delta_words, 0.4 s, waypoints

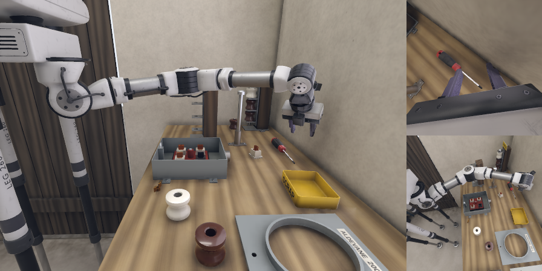R 351 216 676, 36 81 46, 78 0 -62, 52. Base. Camera 330, 0 33 94, 100 -1 0

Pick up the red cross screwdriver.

R left 23 down 43 away 133 tipaway 4 ccw 20 tipright 1
